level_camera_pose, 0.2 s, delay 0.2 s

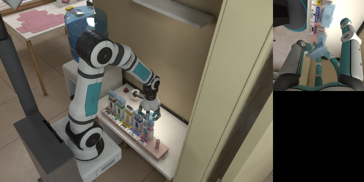R 99 952 829, 5 100 -1, 100 -5 3, 28, tips 0 -22 146, 91 -30 145, 12 18 146, -12 18 145, -95 -31 143. Base. Camera 1185, 2 68 74, 100 -3 0
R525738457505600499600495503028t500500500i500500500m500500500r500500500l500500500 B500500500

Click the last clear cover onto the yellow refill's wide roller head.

R508738477503600501588497548013t500524485i499501500m489481488r509480489l495499497
